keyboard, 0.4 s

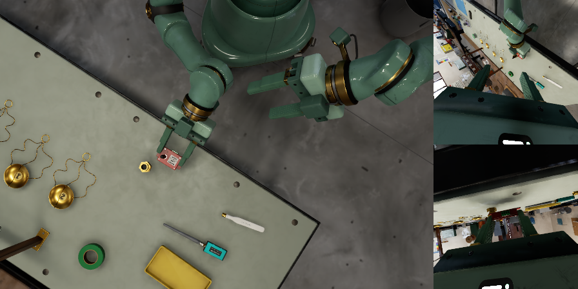R -98 903 30, -45 50 -74, 86 1 -52, 49. L 92 658 116, -77 63 -8, 58 66 -48, 65. Camera 942, 1 100 6, 100 -1 0

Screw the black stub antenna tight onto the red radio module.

R> a1 f19 l1 x10
